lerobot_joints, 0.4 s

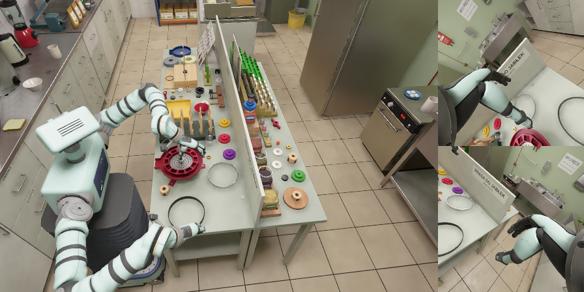R joints 63 95 -29 100 134 -85 42, 488 -339 363, -7 27 -96, 97 26 0, 47, tips 13 9 104, 18 69 105, 3 70 105. L joints 123 40 -76 90 117 -106 111, 510 -15 395, 0 0 -100, -100 0 0, 81, tips 13 10 103, 18 -89 104, 3 -90 105. Torso joints 238. Base. Camera 551 -718 1221, 7 67 -74, 99 -10 0
{"right_j1.pos": 63.2, "right_j2.pos": 94.6, "right_j3.pos": -29.5, "right_j4.pos": 100.1, "right_j5.pos": 134.1, "right_j6.pos": -84.5, "right_j7.pos": 42.3, "right_grip.pos": 59, "right_thumb_x.pos": 12.9, "right_thumb_y.pos": 9.3, "right_thumb_z.pos": 104.4, "right_index_x.pos": 18.1, "right_index_y.pos": 69.1, "right_index_z.pos": 105.4, "right_middle_x.pos": 3.1, "right_middle_y.pos": 69.6, "right_middle_z.pos": 104.9, "left_j1.pos": 123.0, "left_j2.pos": 40.4, "left_j3.pos": -75.9, "left_j4.pos": 90.5, "left_j5.pos": 117.0, "left_j6.pos": -106.4, "left_j7.pos": 111.2, "left_grip.pos": 100, "left_thumb_x.pos": 12.7, "left_thumb_y.pos": 10.3, "left_thumb_z.pos": 103.3, "left_index_x.pos": 17.8, "left_index_y.pos": -89.0, "left_index_z.pos": 104.3, "left_middle_x.pos": 3.4, "left_middle_y.pos": -89.5, "left_middle_z.pos": 105.3, "t1.pos": 238.2, "forward.pos": 0.0, "left.pos": 0.0, "turn_left.pos": 0.0}

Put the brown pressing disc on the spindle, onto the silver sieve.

{"right_j1.pos": 62.5, "right_j2.pos": 95.1, "right_j3.pos": -29.2, "right_j4.pos": 99.9, "right_j5.pos": 134.6, "right_j6.pos": -84.1, "right_j7.pos": 41.5, "right_grip.pos": 59, "right_thumb_x.pos": 13.0, "right_thumb_y.pos": 9.0, "right_thumb_z.pos": 104.4, "right_index_x.pos": 18.0, "right_index_y.pos": 69.2, "right_index_z.pos": 105.4, "right_middle_x.pos": 3.2, "right_middle_y.pos": 69.8, "right_middle_z.pos": 105.0, "left_j1.pos": 123.3, "left_j2.pos": 39.8, "left_j3.pos": -76.0, "left_j4.pos": 90.1, "left_j5.pos": 117.1, "left_j6.pos": -106.5, "left_j7.pos": 111.4, "left_grip.pos": 100, "left_thumb_x.pos": 12.7, "left_thumb_y.pos": 10.3, "left_thumb_z.pos": 103.3, "left_index_x.pos": 17.8, "left_index_y.pos": -89.0, "left_index_z.pos": 104.3, "left_middle_x.pos": 3.4, "left_middle_y.pos": -89.5, "left_middle_z.pos": 105.3, "t1.pos": 238.3, "forward.pos": -2.3, "left.pos": -10.1, "turn_left.pos": 1.1}
